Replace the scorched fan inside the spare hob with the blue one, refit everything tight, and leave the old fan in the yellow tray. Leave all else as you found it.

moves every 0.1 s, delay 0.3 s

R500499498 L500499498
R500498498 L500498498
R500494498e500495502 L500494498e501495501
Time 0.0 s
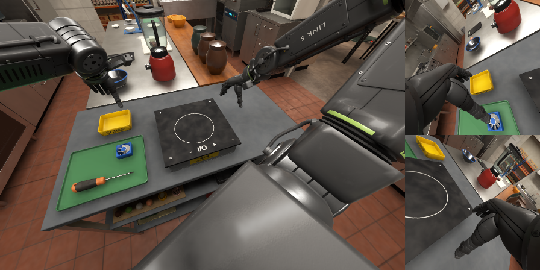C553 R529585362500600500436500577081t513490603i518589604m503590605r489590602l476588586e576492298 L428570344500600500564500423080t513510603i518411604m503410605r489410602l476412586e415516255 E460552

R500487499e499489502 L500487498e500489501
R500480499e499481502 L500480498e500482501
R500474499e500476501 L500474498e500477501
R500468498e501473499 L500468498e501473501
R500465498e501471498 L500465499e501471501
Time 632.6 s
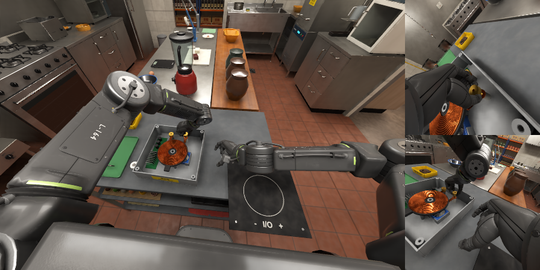C552 R516619317456590498495500600040t512503605i513575605m505536562r492534556l483533550e609566280 L478639361499600500596500472017t514475604i520445605m504446605r492465547l482465543e453550318 E506551

L500506498
L499505498
hold
L499499499
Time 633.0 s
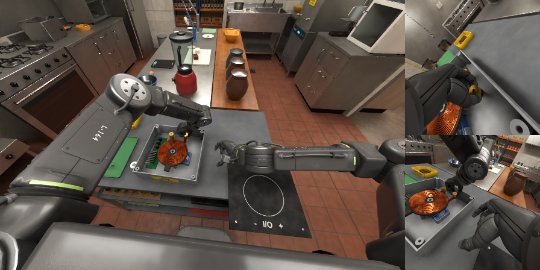C552 R516619317456590498495500600040t512503605i513575605m505536562r492534556l483533550e609566280 L479641361499600500596500472017t514475604i520445605m505446605r492464547l482465543e454552318 E506551

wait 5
L500499499500501500500
L500499499500508499500
L500500499500516499500
L499500499500527500500
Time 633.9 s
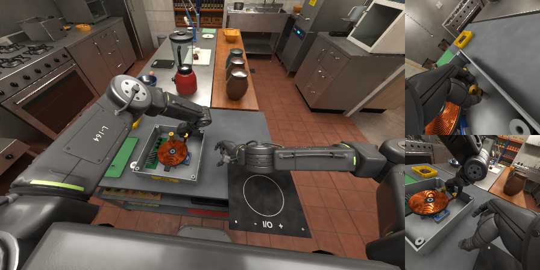C552 R516619317456590498495500600040t512503605i513575605m505536562r492534556l483533550e609566280 L478642361499600500596500472017t513475604i520445605m505446605r492464547l482465543e454552318 E506552

L499500498500536500500e473497501
L500500499500544500500e463498499
L500500499500548499500e457502498
L500500498500551499500e450506495
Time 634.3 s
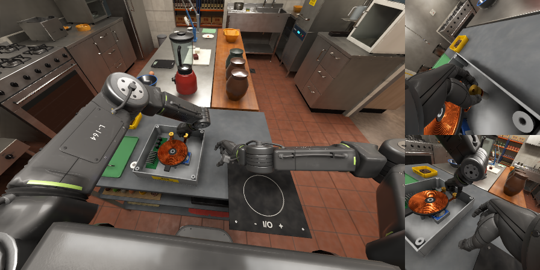C552 R516619317456590498495500600040t512503605i513575605m505536562r492534556l483533550e609566280 L479642362500600500591500458017t513475604i520445605m505446605r492464547l482465543e452550318 E506551

L500500498500552499500e445516490
L500500499500552499500e443519487
L500500499501552499500e445519484
L499499499501552499500
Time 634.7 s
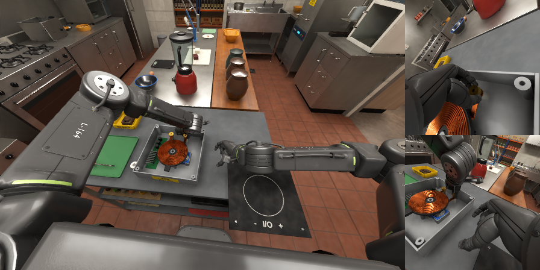C552 R516619317456590498495500600040t512503605i513575605m505536562r492534556l483533550e609566280 L479642362500600499559500419017t513475604i520445605m505446605r492464547l482465543e439550317 E506551

L500500499501552500500e462506485
L500500499501552500500e470502487
L500500499500552500500e477502489
L500501499500549499500e487498494
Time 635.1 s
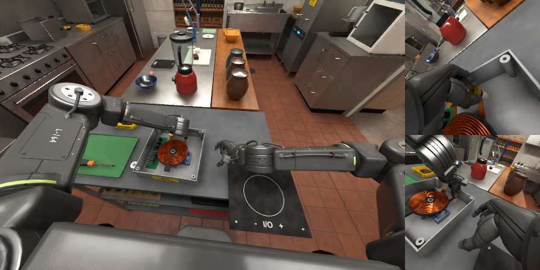C552 R516619317457590498495500600040t512503605i513575605m505536562r492534556l483533550e609566280 L479642361500600499505499400017t513475604i520446605m505445605r492464547l482465543e422555313 E506551

L500501498499546499500e500489501
Re500501500 L500501498499541499500e510483505
L501500500500535499500e508492504
L501499501501530499500
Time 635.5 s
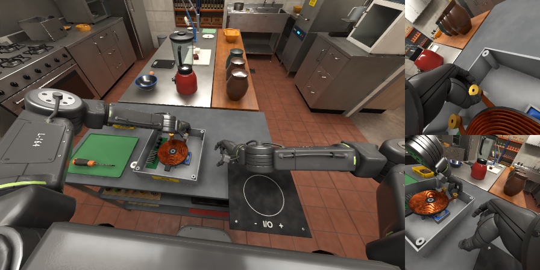C552 R516619317457590498495500600040t512503605i513575605m505536562r492534556l483533550e609566280 L479642361499600500450499413017t513475604i520445605m505446605r492464547l482465543e414555310 E506551

L501499500501528499500e488536491
L500500500500533499500
L500500499500541499500
L500499499500547499500
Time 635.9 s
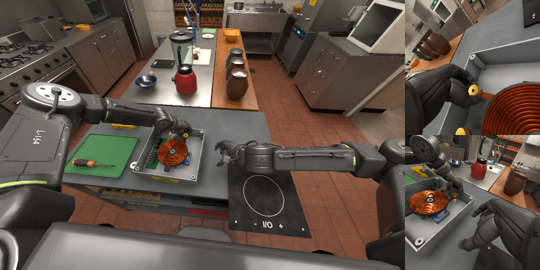C552 R516619317457590498495500600040t512503605i513575605m505536562r492534556l483533550e609566280 L478642361499600500419499441017t513475604i520446605m505446605r492464547l482465543e414553310 E506551

L500500499500549499500
L500500498499545498500
L501500498499539498500
L501500498499527499500
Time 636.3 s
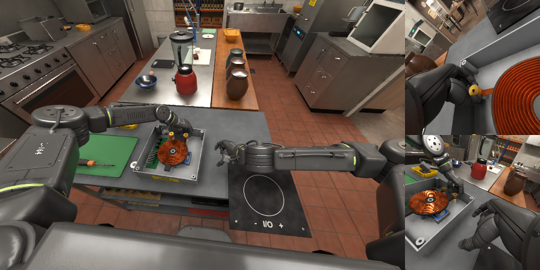C552 R516619317457590498495500600040t512503605i513575605m505536562r492534556l483533550e609566280 L478642362499600500402499478017t514476604i520446605m505446605r492464547l482465543e413566308 E506552

Lt499483494m500507497
L500499498500507500500t499492498i499504499m500503499
Lt500501500i500499500m500499500
hold
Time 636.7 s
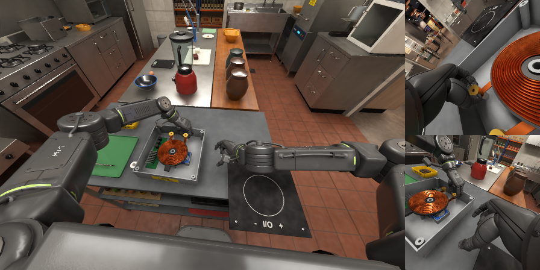C552 R516619317457590498495500600040t512503605i513575605m505536562r492534556l483533550e609566280 L478642362500600500402500522017t514475604i520446605m505446605r492464547l482465543e421572310 E506552

Lt500502500i500498500m500499500
Lt500502500i500498500m500498500
Lt500504500i500496500m500496500
Lt499507500i500493500m500492500r500502502l501502502
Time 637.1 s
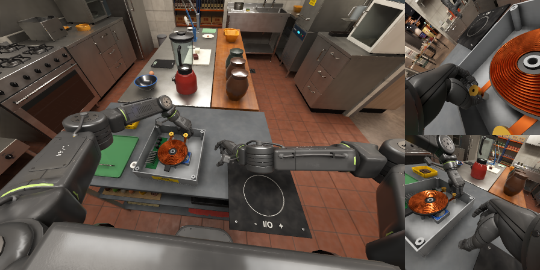C552 R516619317457590498495500600040t512503605i513575605m505536562r492534556l483533550e609566280 L478642361501600500404500528021t514478604i520444605m505444605r492464547l482465543e422572310 E506551

Lm500494500r500503503l500501502
Lr500501504l500502504
Lr500501503
L500495499500492500500e495494500
L500490499500481500500r500500502l501500501e482488495
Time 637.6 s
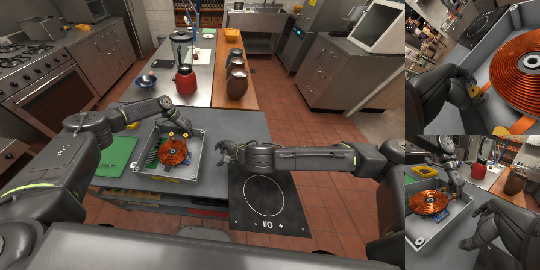C552 R516619317457590498495500600040t512503605i513575605m505536562r492534556l483533550e609566280 L478642361500600500404500528033t514483604i520438605m505437605r492466549l482466544e422572310 E506552

L500485499500465501500r500500502l501500501e470480492
L499482499500450501500e463472488
L500483498500446500500t499500500r500500502l500500501e469465491
L501487497501449498500l500500502e482461497
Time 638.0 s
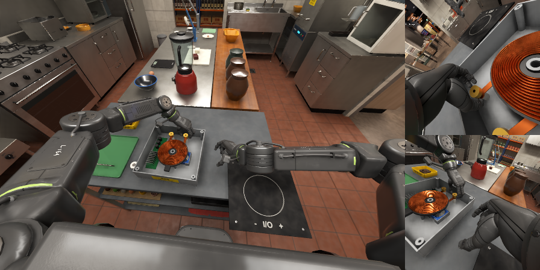C552 R516619317456590498495500600040t512503605i513575605m505536562r492534556l483533550e609566280 L478641361500600500402500521036t513485604i520436605m505437605r492466552l482467547e420571310 E506552

L501491497500455498500r500500502e492461500
L501493497500458498500e501464504
L501495497500459498500
L502496497500459498500
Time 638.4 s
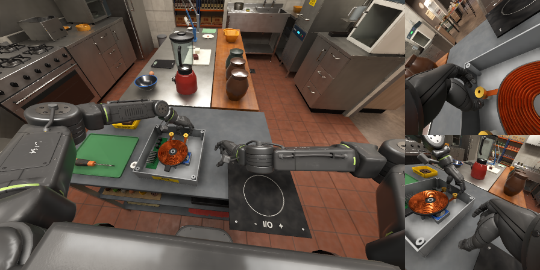C552 R516619317457590498495500600040t512503605i513575605m505536562r492534556l483533550e609566280 L478636362498600500406498467036t513485604i520436605m505437605r492466554l482467549e410561307 E506551

L501498499501458498500
L501497501501451499500
L500498502502442499500e512522505
L501497501502435500500
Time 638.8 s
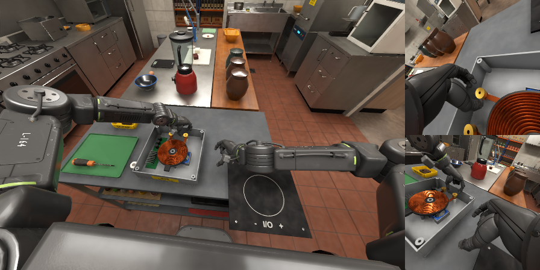C552 R516619317457590498495500600040t512503605i513575605m505536562r492534556l483533550e609566280 L478635361498600499430498429036t512485604i520436605m505437605r492466555l482467550e409552307 E506551

L501497501502430500500e536516516
L501500500502429500500e551504522
L501503499501428501500e564488525
L500508498501429502500e575476524
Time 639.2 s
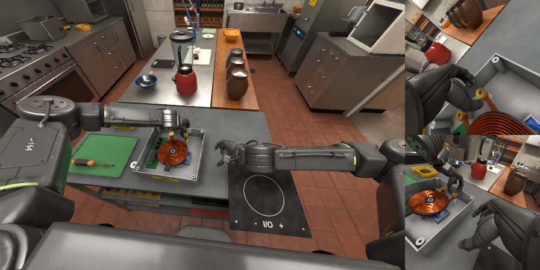C552 R516619317457590498495500600040t512503605i513575605m505536562r492534556l483533550e609566280 L478635361500600498481498402036t512485604i520436605m505437605r492466555l482467550e412559308 E506552

L500510499501429502500e582474519
L499512500501436502500e579480512
L499513500501447502500e566491505
L500510500501463501500e546500501
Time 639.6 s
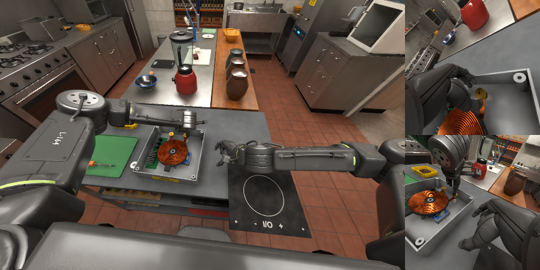C552 R516619317457590498495500600040t512503605i513575605m505536562r492534556l483533550e609566280 L479636361501600499556498417036t512485604i520436605m505437605r492466555l482467550e429558315 E506551

hold
L500501499500491500500
hold
hold
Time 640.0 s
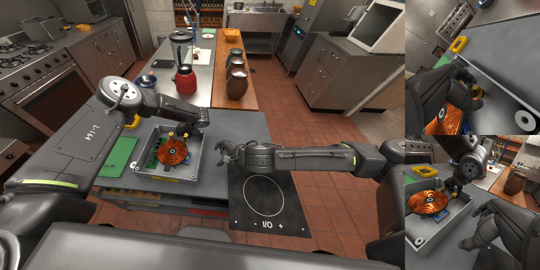C552 R516619317456590498495500600040t512503605i513575605m505536562r492534556l483533550e608566280 L478641361500600500594500465036t512485604i520436605m505437605r492466555l482467550e449553318 E506552

hold
Li500502500m501501500
Lt500494500i500507500m501506500
Lt500489500i500511500m500511500
Lt500495500i499502500m500502500
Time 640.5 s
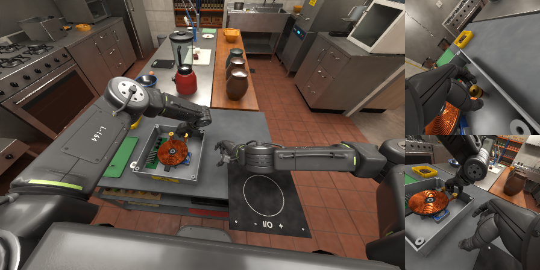C552 R516619317457590498495500600040t512503605i513575605m505536562r492534556l483533550e609566280 L478641361500600500596500472036t512485604i520436605m505437605r492466555l482467550e452553318 E506552

Lt500501500i500501500m500501500
Lt500502501i500501500
Lt501493499i500507499m500506499r500500499
Lt501500500i500502500m500501500r499500500
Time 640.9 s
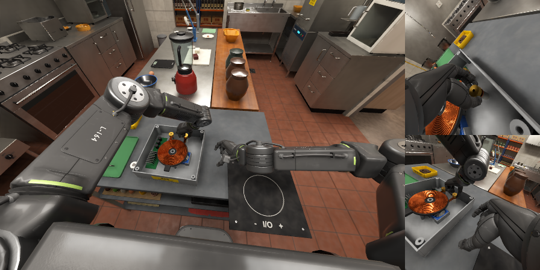C552 R516619317456590498495500600040t512503605i513575605m505536562r492534556l483533550e609566280 L478641361500600500596500472021t512478604i520444606m505443605r492466555l482467550e452553318 E506552

Lt500496500
Lt500495499i499504499m500502499
Lt501486497i499508498m499507498r500499498l500500498
Lt501485495i499510497m499508497r501500497
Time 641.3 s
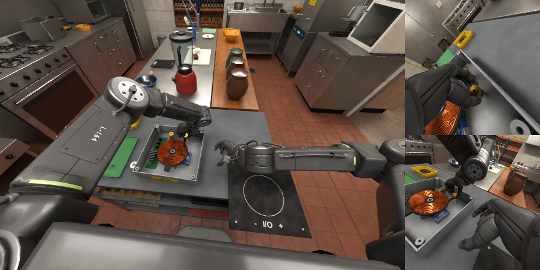C552 R516619317457590498495500600040t512503605i513575605m505536562r492534556l483533550e609566280 L478641361500600500596500472021t513478604i520445606m506444605r492466555l482467550e452553318 E506552

Lt501485495l501500498
L499499499500505500500t501485495i498510497m500508497r500500498l501499498
L499499499500513500500r500500498
L499499499500524500500r500500498l500500498
L499499498500534500500r500500498l500500498
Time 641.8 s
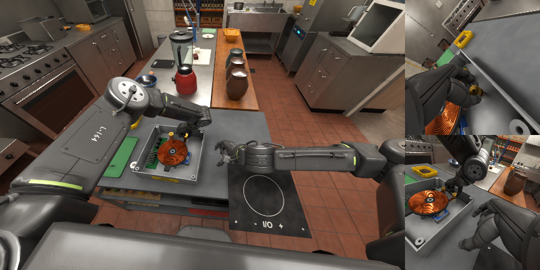C552 R516619317456590498495500600040t512503605i513575605m505536562r492534556l483533550e609566280 L478641361500600500596500472017t513475604i521446605m505445605r492466553l482467548e452553318 E506552

L499499499500542500500e475490500
L499499498500547500500t501483495r500500498l500500498
Re499499501 L499499498500550499500t501481494i498510497m500508497r500499498e456501496
Re500499501 L500500498500551499500t501479492i498511496m500509496l500499498e446512492
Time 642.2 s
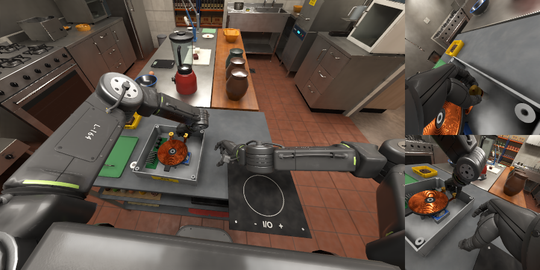C552 R516619317456590498495500600040t512503605i513575605m505536562r492534556l483533550e609566280 L478641361500600500585500447017t513476604i520446605m505445605r492466550l482466546e449551318 E506552

L500500498500552499500t501478492e440523488
L499499499501552500500t501479492r499499499e441524484
L499499499501552500500m500510496
L499499499501552500500e458511484
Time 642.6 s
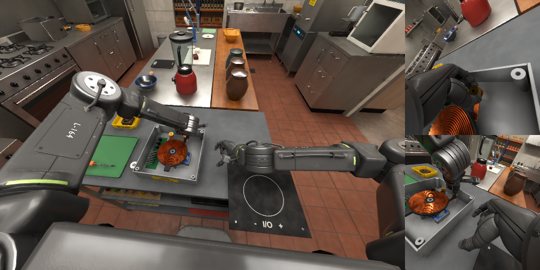C552 R516619317456590498495500600040t512503605i513575605m505536562r492534556l483533550e609566280 L478642361500600499545499411017t513475604i520446605m505445605r492465548l482466544e436550317 E506551

L499499499500552499500
L499499499500552499500e475500489
L499500499500550499500e485495493
L500500499500547499500t498481493i499513496r500499499e498488500
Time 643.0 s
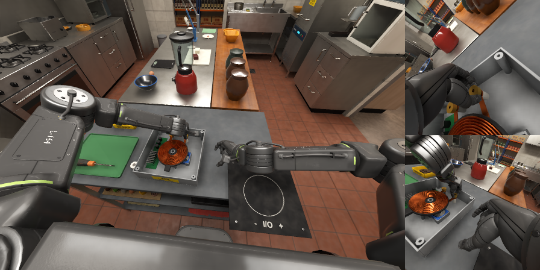C552 R516619317457590498495500600040t512503605i513575605m505536562r492534556l483533550e609566280 L479641361499600500489499401016t514475604i520446605m505445605r491465548l482465543e420555313 E506551

Re499500500 L501500499499543499500e509482504
L500499500500537500500e509488505
L500498501501531500500
L501498501502528499500
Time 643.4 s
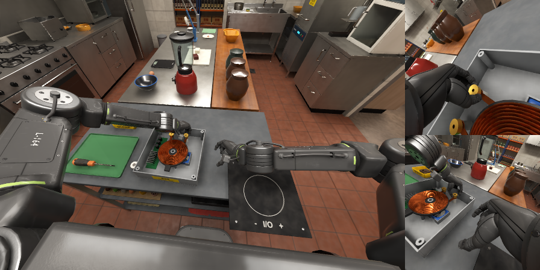C552 R516619317457590498495500600040t512503605i513575605m505536562r492534556l483533550e609566280 L479642361500600499438499421016t514474604i520446605m505445605r491464547l482465543e413554309 E506551

L500499500501529499500
L500499500500536499500
L500499500500544499500
L500498499499548499500
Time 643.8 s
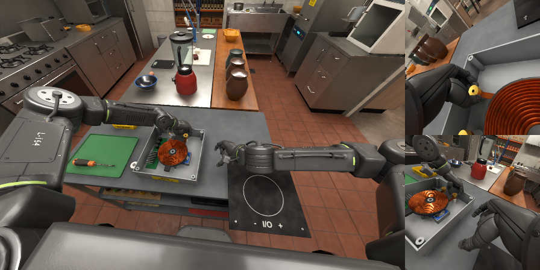C552 R516620317456590498495500600040t512503605i513575605m505536562r492534556l483533550e609566280 L478642362499600500415499447016t513475604i521448605m505445604r491464547l482465543e414554310 E506551

L500498499499548498500
L500498499499542498500
L500498499500534498500
L501498499500522499500
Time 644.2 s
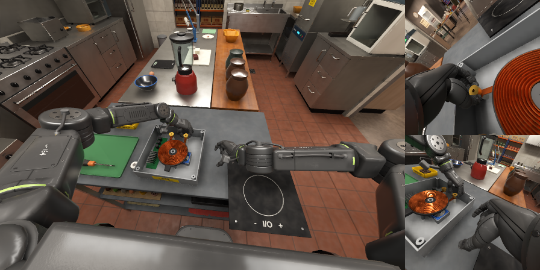C552 R516620318457590498495500600040t512503605i513575605m505536562r492534556l483533550e609566280 L478642362499600500400499491016t514475604i521448605m505445604r491464547l482465543e414567308 E506552

Lt499486496i498507498m500506498
Lt500497499i499502499m500502499
Lt500501500i500499500m500499500
Lt500501500i500499500m500499500
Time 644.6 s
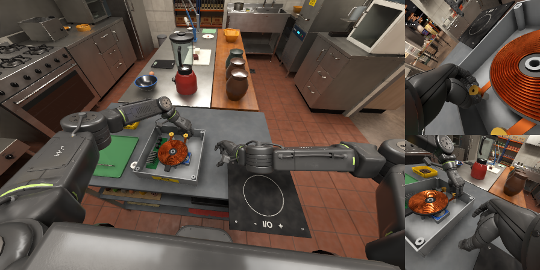C552 R516620317457590498495500600040t512503605i513575605m505536562r492534556l483533550e609566280 L478642362501600501403500526016t514475604i521447605m505445605r491464547l482465543e421572310 E506551

Lt499502500i500498500m500498500
L500499498t499502500i500498500m500497500
Lt499506500i500492500m500493500r500500501l500500501
Lt499508500i499492500r500503503l501502502
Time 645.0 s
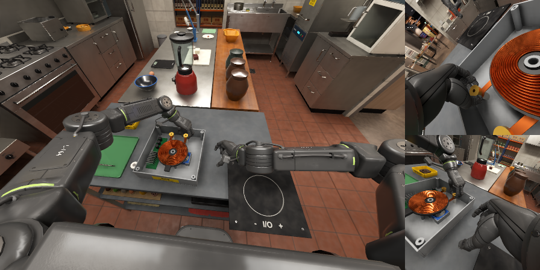C552 R516620317457590498495500600040t512503605i513575605m505536562r492534556l483533550e609566280 L479642362501600500404501528020t514478604i521445605m505444605r491464547l482465543e423572310 E506552

Lt499506500r500501504l500501504
Lt499503500r500501503l500501503
Lr500500505
Ll500500501
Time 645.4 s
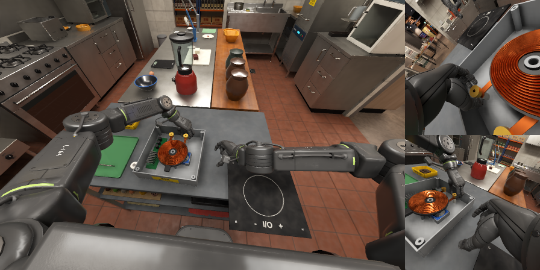C552 R516620317457590498495500600040t512503605i513575605m505536562r492534556l483533550e609566280 L478642361500600500404500528033t513484604i521438605m505438605r491466549l482466544e422572310 E506551

L500498499500497500500r500501504l501500501
L500492499500487500500r500500502
L500487499500474500500l500500501e476486495
L499483499500457501500l500500501e464475489
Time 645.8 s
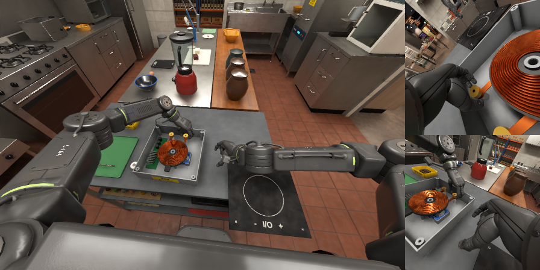C552 R516620317457590498495500600040t512503605i513575605m505536562r492534556l483533550e609566280 L478642361500600500404500528036t513486604i520436605m505437605r492466554l482467547e422572310 E506552

L499482498500446500500l500500501e465466490
L500485498500446499500l500500501e474463493
L501489497500451498500l500500501e488460499
L502492497500456498500e498464502
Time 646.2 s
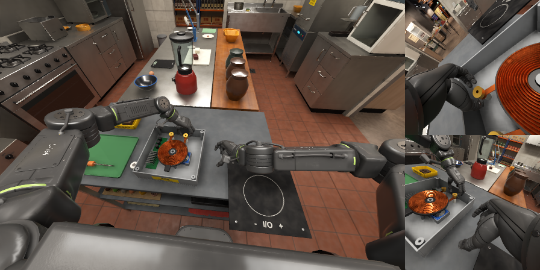C552 R516619317457590498495500600040t512503605i513575605m505536562r492534556l483533550e609566280 L478638362498600500400498497036t513486604i520436605m505437605r492466555l482467548e416568309 E506552

Re501499500 L502494497500458498500l501500501e498479500
L502496497500457498500
L501498498501454498500
L501498500502447499500
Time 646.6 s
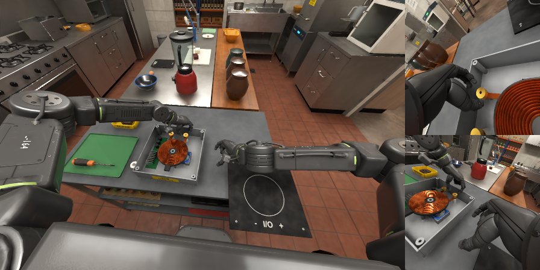C552 R516619317457590498495500600040t512503605i513575605m505536562r492534556l483533550e609566280 L478635362498600500416498445036t513486604i520436605m505437605r492466555l482467549e410555307 E506552

L500498502502439499500e511523504
L500497502502433500500
L501497502502430500500e538517517
L501500500502428501500e550504522
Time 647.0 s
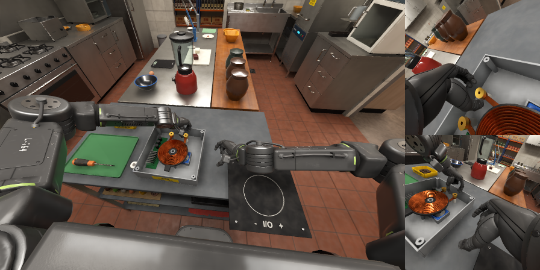C552 R516619317457590498495500600040t512503605i513575605m505536562r492534556l483533550e609566280 L478635361499600498454498411036t513486604i520436605m505437605r492466555l482467550e408557307 E506552

L501503499501428501500e564486526
L500507498501429502500e577469526
L499510499501429502500e585467521
L498512500501436503500e580478513
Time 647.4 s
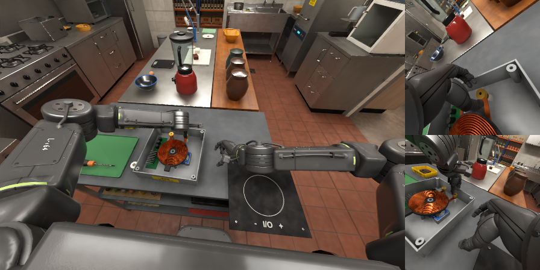C552 R516619317457590498495500600040t512503605i513575605m505536562r492534556l483533550e609566280 L479635361501600498529498404036t513486604i520436605m505437605r492466555l482467550e417563311 E506552

L499512501501446502500e566490505
L500510501501463501500e546500501
hold
hold
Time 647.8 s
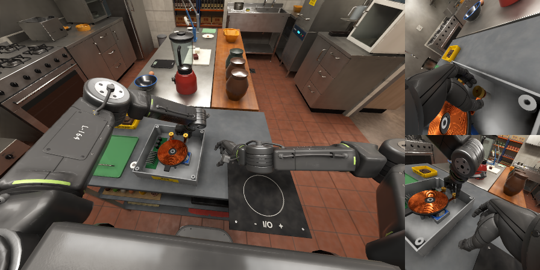C552 R516619317457590498495500600040t512503605i513575605m505536562r492534556l483533550e608566280 L478639361500600499586499449036t513486604i520436605m505437605r492466555l482467550e441554317 E506551

hold
L499499499500499500500
hold
Lt500499500i500501500
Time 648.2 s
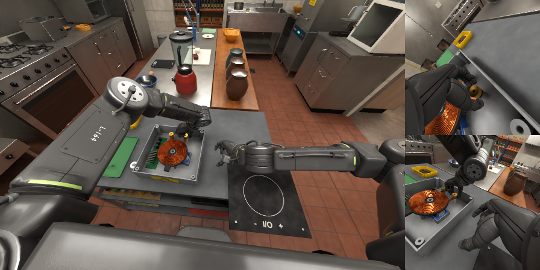C552 R516619317456590498495500600040t512503605i513575605m505536562r492534556l483533550e609566280 L478642361500600500596500471036t513486604i520436605m505437605r492466555l482467550e452553318 E506551

Lt500493500i500507500m500506500
Lt500488500i500511500m500511500
Lt500495500i499502500m500502500
Lt500501500i500501500m500500501
Lt500500499i500502500m500501500
Lt501490498i499507499m500506499r500500499
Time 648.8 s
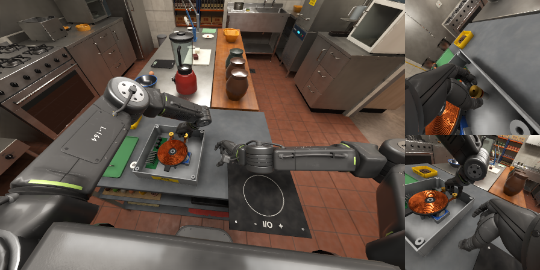C552 R516619317456590498495500600040t512503605i513575605m505536562r492534556l483533550e609566280 L478641361500600500596500472026t513480605i520442606m505442605r492466555l482467550e452554318 E506551

Lt502481495i499511497m500510496r500500497l500500498
Lt500501501i500501500m500501500r500501500l500500501
Lt500494499i499505499m500504499r500500499l500501500
Lt501485495i499508497m500507497r500499498l500500499
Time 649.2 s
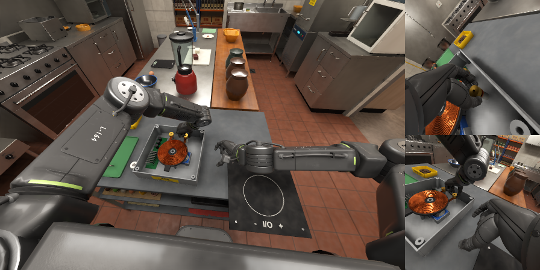C552 R516619317456590498495500600040t512503605i513575605m505536562r492534556l483533550e609566280 L478641362500600500596500472020t513478604i520445606m505444605r492466555l482467550e452554318 E506552

L500500498t502479492i498511496m499510496r500500497
Lr500500498l501500498
L500499498500506500500t501479493i498512497m499511496r500500498l501499498
L499499498500513500500r500500498
L499499498500524500500t501480493r500500498l500500498
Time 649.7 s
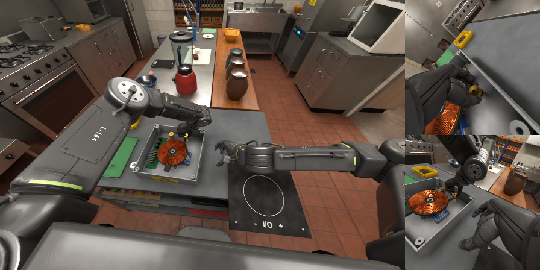C552 R516619317456590498495500600040t512503605i513575605m505536562r492534556l483533550e609566280 L478642361500600500596500472017t513476604i520447605m505445605r492466552l482467548e452554318 E506552

L499500498500534500500i498512496r500500498l500500498
L499500498500542500500e475491500
L499500498500547500500
L499500498500550499500r500499498l500499498e455501496
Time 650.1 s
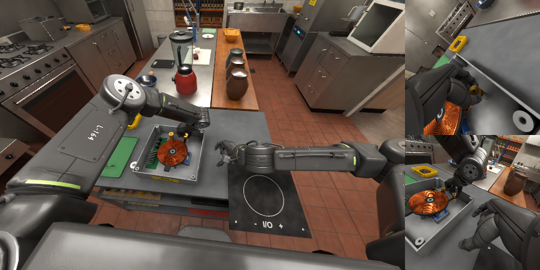C552 R516619317456590498495500600040t512503605i513575605m505536562r492534556l483533550e609566280 L478641361500600500590500457016t514475604i520447606m504446605r492466550l482466546e450552318 E506551

Re500499501 L499500498500552499500e446512492
L499500498500553499500e440521488
L499499498500553500500e441524484
L499499499501553500500
